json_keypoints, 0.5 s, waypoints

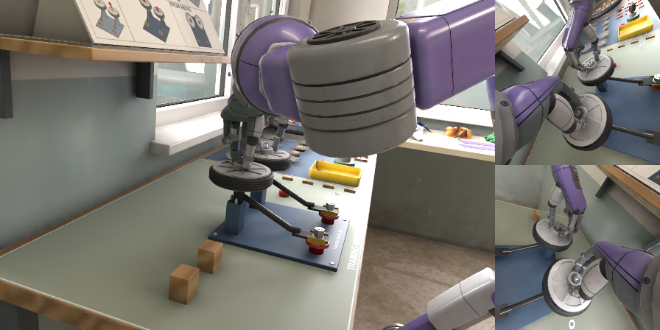R 455 -78 154, -2 1 -100, 70 72 -1, 28, tips 14 25 124, 24 69 125, 5 68 126, -10 43 55. L 455 76 154, -1 0 -100, -59 80 1, 27, tips 15 -27 124, 24 -69 125, 7 -69 125, -10 -43 56. Base. Camera 231 756 349, 29 -92 -27, -94 -33 10
{"right": {"points": [457.3, -78.9, 273.8, 438.2, -94.8, 154.0, 471.8, -60.3, 153.7], "thumb": [14.3, 25.4, 124.2], "index": [24.1, 69.2, 125.2], "middle": [5.4, 67.9, 125.6], "ring": [-10.2, 42.7, 55.5]}, "left": {"points": [456.3, 75.6, 273.7, 441.1, 94.4, 153.9, 468.7, 57.0, 153.5], "thumb": [15.3, -27.5, 124.4], "index": [23.6, -68.6, 125.0], "middle": [6.7, -69.3, 124.7], "ring": [-9.9, -43.0, 55.7]}, "base": [0.0, 0.0, 0.000]}

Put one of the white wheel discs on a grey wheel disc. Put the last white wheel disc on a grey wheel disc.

{"right": {"points": [457.3, -78.9, 303.8, 432.2, -100.7, 184.0, 477.4, -54.5, 183.6], "thumb": [14.3, 16.6, 124.3], "index": [24.1, 77.0, 125.2], "middle": [5.4, 76.7, 125.5], "ring": [-10.2, 41.7, 60.0]}, "left": {"points": [456.4, 75.6, 273.7, 445.6, 88.4, 153.9, 464.3, 63.0, 153.6], "thumb": [17.8, -47.5, 118.4], "index": [22.8, -59.5, 122.4], "middle": [5.5, -60.4, 121.7], "ring": [-9.9, -43.1, 55.8]}}
